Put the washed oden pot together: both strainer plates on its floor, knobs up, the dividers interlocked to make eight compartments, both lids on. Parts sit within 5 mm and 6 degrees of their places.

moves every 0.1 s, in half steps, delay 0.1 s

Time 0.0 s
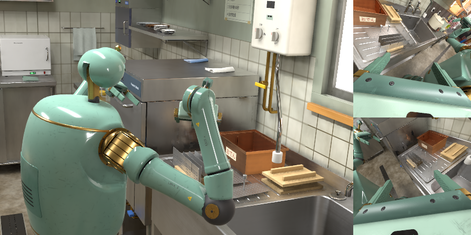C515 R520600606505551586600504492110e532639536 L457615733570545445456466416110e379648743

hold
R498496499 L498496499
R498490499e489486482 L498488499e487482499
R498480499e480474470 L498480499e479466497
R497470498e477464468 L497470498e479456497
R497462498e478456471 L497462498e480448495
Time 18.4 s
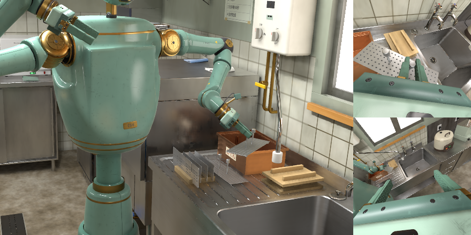C515 R445536581586551506504504400110e350562578 L582637699578559480477497403015e553559763

L550514593499462502500
L550514593501462503500
L548514590501462503500
L544512588501462503500
L542506584501462503500
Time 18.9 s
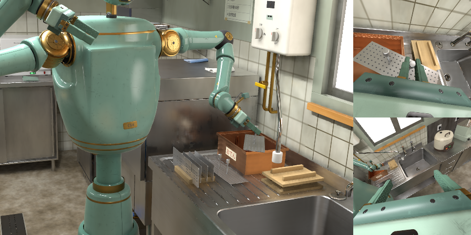C515 R445536581586551506504504400110e350562578 L595641723579561507513495401015e553551764

L539502580500462500500
L537500577500462500500
L535500576501464503500
L533500570501466503500
L530498561499470502500
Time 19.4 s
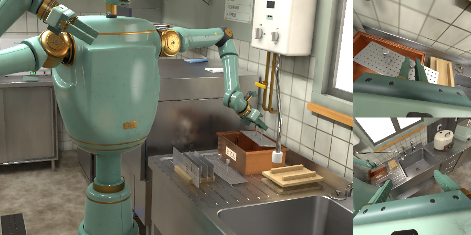C515 R445536581586551506504504400110e350562578 L605641745571562533546495411015e552548764

L519498543500480500500
L511498525502488501500
L505498512502494501500
L501498505
hold
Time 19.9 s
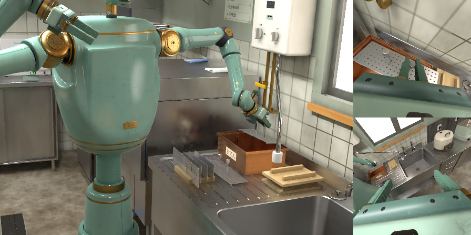C515 R445536581586551506504504400110e350562578 L609641753565563543558495419015e552547764

L499498502500498500500
hold
hold
hold
L500500507
L503502515e493502508
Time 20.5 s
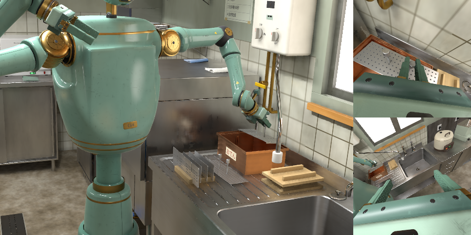C515 R445536581586551506504504400110e350562578 L609641754564563543559495419015e552547764

L506504522496500502500e492494509
L508504523490498506500e494484506
L508504518488500509500e496476502
L507510511486502513500
L509512512485502514500
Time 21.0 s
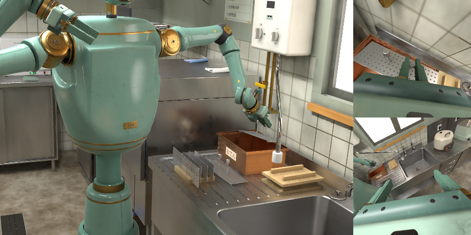C515 R445536581586551506504504400110e350562578 L611643759561569538559492420015e551545766

L512512516484502512500
L508516518486502508500
L503518518490502506500
L498524515495500501500
L496528511497500498500
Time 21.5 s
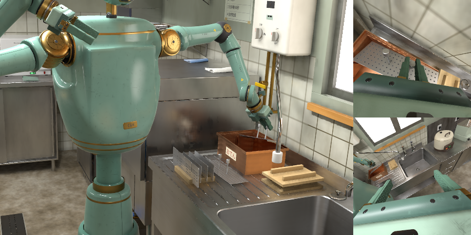C515 R445536581586551506504504400110e350562578 L613648763556578527559486420015e551543766

L494532506500500496500
L496534500
L497538498507498500500
L499538495512500500500
L500536493514500499500
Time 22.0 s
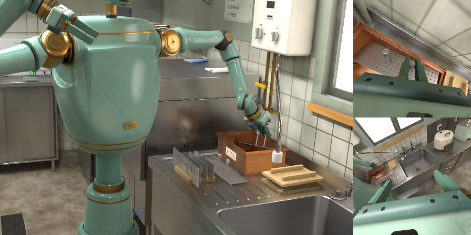C515 R445536581586551506504504400110e350562578 L613658764557576530559487420015e552551765

L499532490516500496500
L497530489517498491500
L494528490518498489500
L494524490518498489500
L496522491515500490500
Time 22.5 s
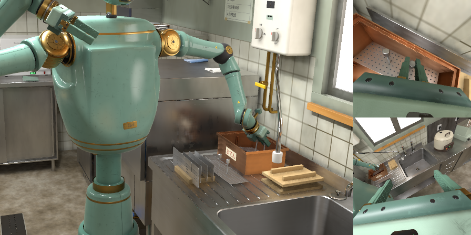C515 R445536581586551506504504400110e350562578 L612667762561567542560496420015e553565762

L495518493509500492500
L493514496508500493500
L495512497507500495500
L497512498506500494500
L498508496
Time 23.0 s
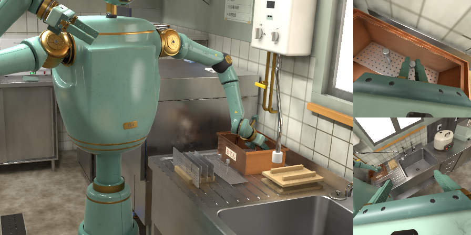C515 R445536581586551506504504400110e350562578 L611671760565559548559500420015e552575759

L498506499501498498500
hold
hold
L500500500500500500500
hold
hold
hold
L500500500500500500519
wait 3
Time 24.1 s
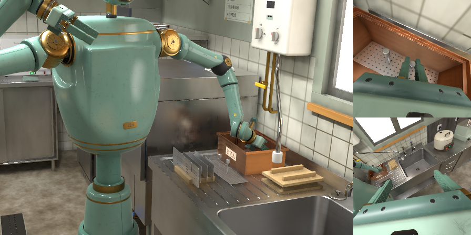C515 R445536581586551506504504400110e350562578 L611672760566556549560500420015e552577757

hold
hold
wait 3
L499492502
L499484502
L500466500
